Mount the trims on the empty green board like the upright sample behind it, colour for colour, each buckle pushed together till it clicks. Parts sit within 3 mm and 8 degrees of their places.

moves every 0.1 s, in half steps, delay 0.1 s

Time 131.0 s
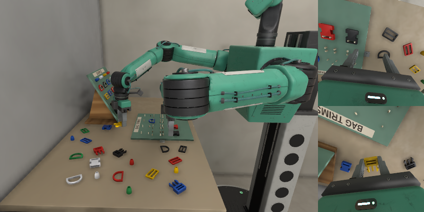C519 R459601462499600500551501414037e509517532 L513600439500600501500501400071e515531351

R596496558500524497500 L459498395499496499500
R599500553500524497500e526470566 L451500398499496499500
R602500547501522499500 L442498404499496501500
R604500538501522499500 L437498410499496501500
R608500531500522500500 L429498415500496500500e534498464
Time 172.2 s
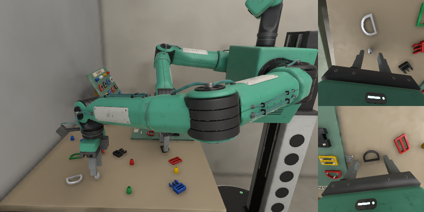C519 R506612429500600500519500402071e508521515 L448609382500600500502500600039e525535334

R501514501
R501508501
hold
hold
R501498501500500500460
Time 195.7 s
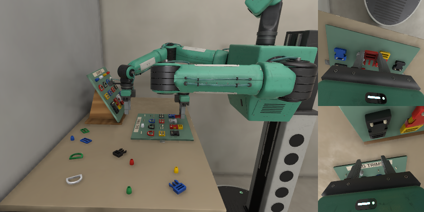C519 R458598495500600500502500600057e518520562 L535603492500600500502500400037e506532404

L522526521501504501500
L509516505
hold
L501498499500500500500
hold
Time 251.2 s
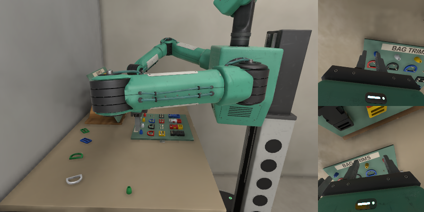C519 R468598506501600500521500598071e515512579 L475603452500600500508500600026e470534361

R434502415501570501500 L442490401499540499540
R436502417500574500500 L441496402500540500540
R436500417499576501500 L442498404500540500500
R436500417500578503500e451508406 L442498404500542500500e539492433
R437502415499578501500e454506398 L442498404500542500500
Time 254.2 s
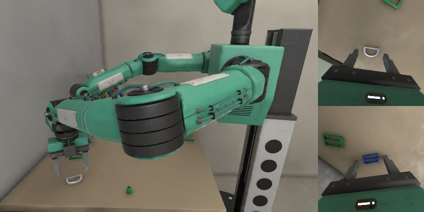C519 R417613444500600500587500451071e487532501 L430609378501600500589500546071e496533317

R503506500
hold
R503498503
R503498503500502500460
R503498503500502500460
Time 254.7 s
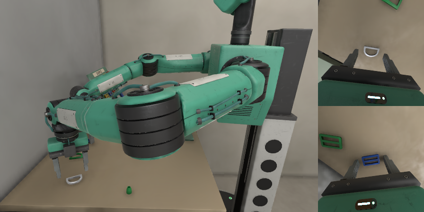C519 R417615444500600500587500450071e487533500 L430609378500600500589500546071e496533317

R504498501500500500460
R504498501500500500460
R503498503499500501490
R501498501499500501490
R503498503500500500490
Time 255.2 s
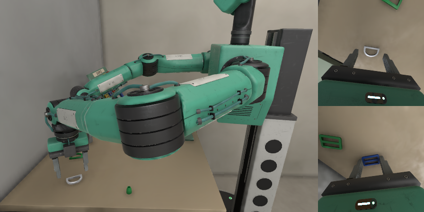C519 R417615444500600500587500450048e487533500 L430609378500600500589500546071e496533317

hold
hold
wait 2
R504478501
R509458503
R529442513500504500500
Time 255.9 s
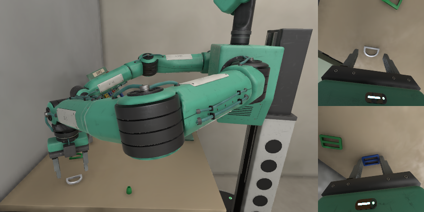C519 R417614444500600500587500450048e487532501 L430609378500600500589500546071e496533317

R554438524500512500500
R577448535500522500500
R593466539500530500500
R599482541500536497500
R600492540500538497500e517450563
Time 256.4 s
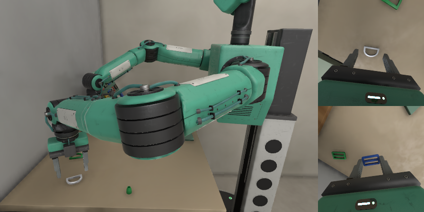C519 R432601450499600500578501438048e488515519 L430608378500600500589500546071e496533317

R600496540500538497500
R601498541501538499500
R600500543500538500500
R600500543499538499500
R599498541500538497500
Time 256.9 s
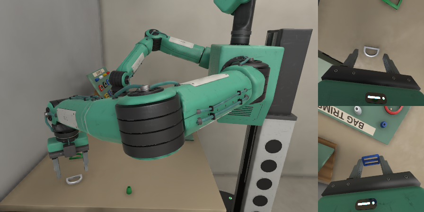C519 R458600460499600500553501415048e493501535 L430609378500600500589500546071e496533317

R600500540501538499500e523460531
R601502541501536499500e525460529
R601502541499536499500
R599506541500538500500
R596510541501536499500
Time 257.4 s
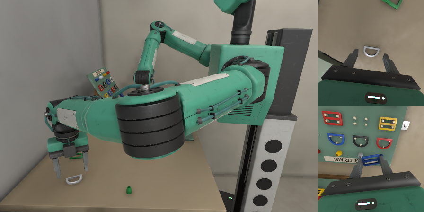C519 R484600471499600500521500402048e501491545 L430609378500600500589500546071e496533317

R587518536501528499500
R574526529500520497500e502516521
R547528520e492540526
R524526512500504500500e489540517
R510514504
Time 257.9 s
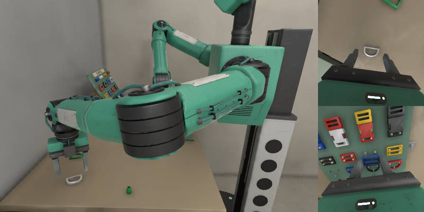C519 R504606479500600500499500400048e503491550 L430609378500600500589500546071e496533317

R504504501
hold
hold
R501506499 L503510503
R501512496 L503522506500498500500
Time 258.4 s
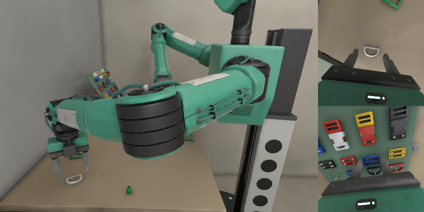C519 R505608479500600500498500400048e502494551 L430609378500600500589500546071e496533317

R503516497e492524500 L502526504
R503516500e493530510 L501522501
R501514501e493534513 L504514501
R501510501e495530514 L503506503
Re497520509
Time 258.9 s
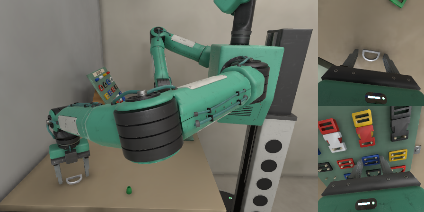C519 R505612479500600500498500400048e500500552 L430615378501600500588499547071e495535318

hold
hold
L501498501500500500460
L501498501500500500460
L501498501499500501460
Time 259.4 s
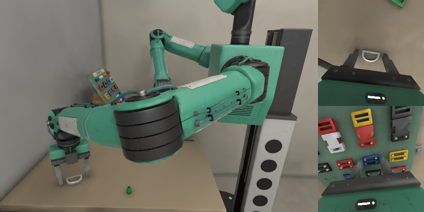C519 R505612479500600500498500400048e500502553 L430615379501600500588499547059e495535318

L501496501499500501490
L503498500500500500490
L501498501500500500490
hold
hold
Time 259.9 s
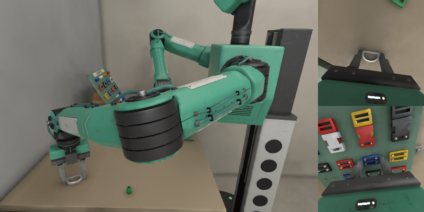C519 R505612479500600500498500400048e500502553 L430615379500600500588500547049e495535318

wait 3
R501500501500500500510 L503476503
R501500501500500500509 L506454508
L518438534500506500500
R504496501 L531436560500512500500
R503480503 L540448582500524500500e475478523
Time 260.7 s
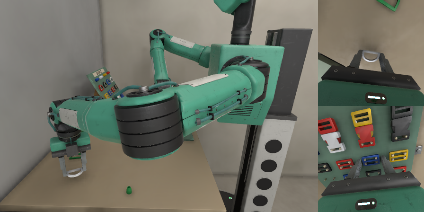C519 R505613479500600500498500400057e500502553 L432608381500600500589500545049e495533318

R502458504 L546470596500536500500
R502428507 L548486601500544500500
R499406513e545438534 L549492602500548500500
R499400527e558438547 L549496602500548500500
R497404544500500500523e569450563 L551498603500548500500
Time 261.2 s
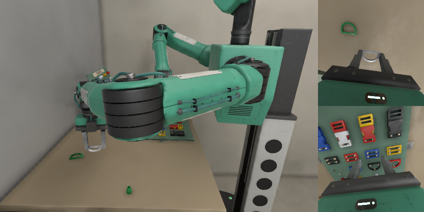C519 R505598480500600500498500400057e506492557 L443600406500600500599500514049e488530326

R493422565e577470579 L551500603500548500500
R491442585e583490590 L549498602500550500500
R490468598e583510593 L549498602500550497500
R491488605e584524588 L549498602501548499500
R497496605e586552593 L548500601500548500500
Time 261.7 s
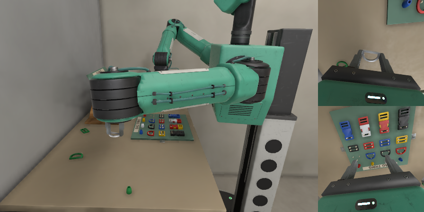C519 R502580499500600500498500400080e527485579 L456600433500600500595500468049e476530345

R507498606e593566591 L549498599500548500500
R520500604e603576587 L551498601500548500500
R531500601e611578575 L549498599500548500500
R542498598e619578564 L548498598501548501500
R549498594e624584552 L548498598501548501500
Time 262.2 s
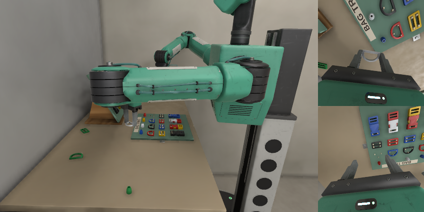C519 R505580527500600499498499400080e555503602 L468600461500600499571499430049e468531370

R556504589 L549498599500548500500
R557512585 L549500599500548500500e498500606
R550526572 L548500598503548500500
R541538558 L548500598503548500500
R525538535 L548502598500546500500
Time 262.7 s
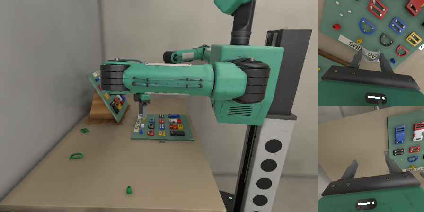C519 R519583551500600499498499400080e589526611 L481600488500600500533500406049e467531398

R512530514 L546508596500544500500
R504516501 L543516588501532501500e528514596
L537524574503520500500e527512581
R501498496 L527528550503510500500e521518553
L513526524
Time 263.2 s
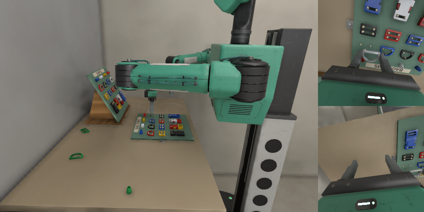C519 R523590556500600500498500400080e597530611 L492604513500600499500499400049e473534424

L504514507
L501506499500500500500
L501498499
hold
R501498499
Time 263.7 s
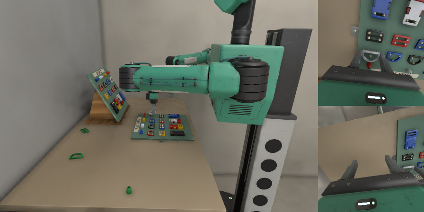C519 R523590556500600500498500400080e596530611 L494608516500600500498500400049e475537427

hold
R500498497 L500498494
R500498494 L500498492
hold
hold
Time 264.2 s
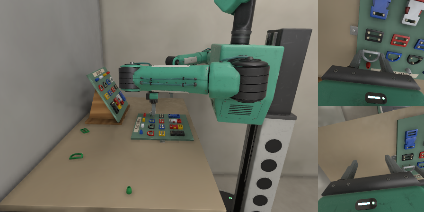C519 R522590555500600500498500400080e596529611 L494608516500600500499500400049e475537427

hold
L503506500
L501512501
L503516500
L501516499501498501500
L500514497
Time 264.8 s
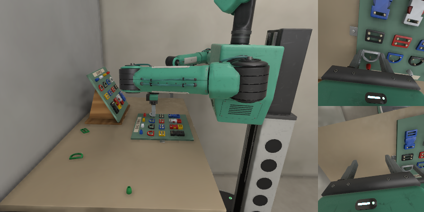C519 R522590555500600500498500400080e596529611 L494610516501600500498500400049e475538427

L501512499500500500500
hold
hold
hold
L501500499500500500510
L501500499500500500508
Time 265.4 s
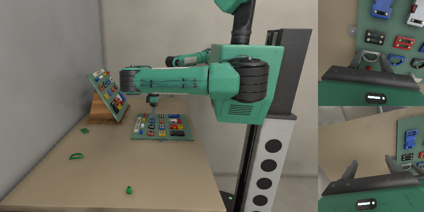C519 R522590555500600500498500400080e596529611 L494612516500600500499500400049e475540427

hold
hold
L501488496
L501470496
L500452480
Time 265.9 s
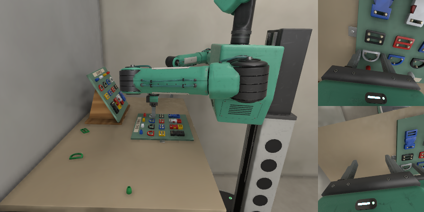C519 R522590555500600500498500400080e596529611 L494611516500600500499500400057e475540427

L497440451e479462452
L494444422e473458430
L492458407
L490470400499500499523
L490478397
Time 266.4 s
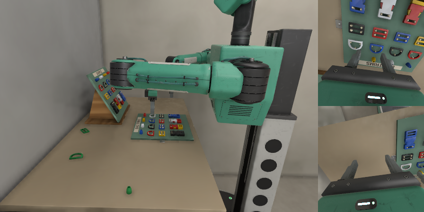C519 R522590555500600500498500400080e596530611 L492599499500600500499500400058e470531413

L490484394
L492488393
L490488391e497488395
L490486394e503484395
L490486394e510486396
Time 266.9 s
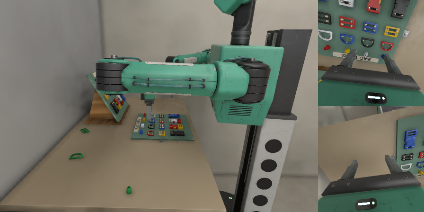C519 R522590555500600500498500400080e596530611 L489595471500600500499500400080e467528386

L490488394e516492391
L490488394e523492389
L490486394e531490392
Re500504500 L492488401e538494396
L491488411e537496406
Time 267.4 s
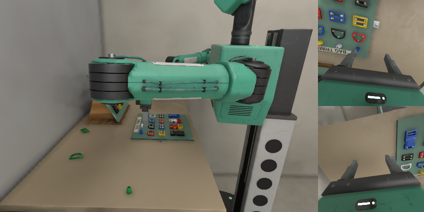C519 R522590555500600500498500400080e596530611 L486592443500600500499500400080e472525356

L493490427500500500500e535496426
L497496448
L498496470
L498496487
hold
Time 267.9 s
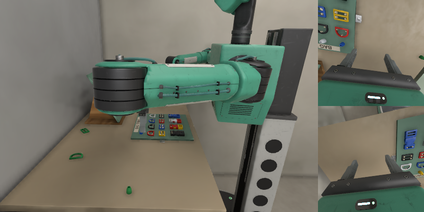C519 R522590555500600500498500400080e596529611 L485590429500600500499500400080e480524338

hold
hold
hold
hold
hold
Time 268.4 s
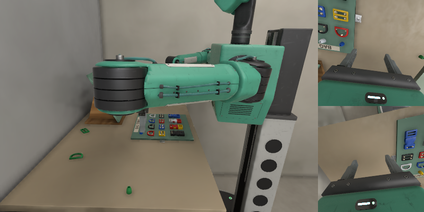C519 R522590555500600500498500400080e596529611 L485590429500600500499500400080e480524338

hold
hold
hold
hold
hold
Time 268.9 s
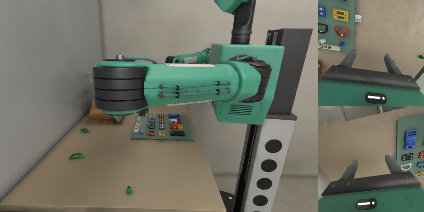C519 R522590555500600500498500400080e596529611 L485590429500600500499500400080e480524338

done
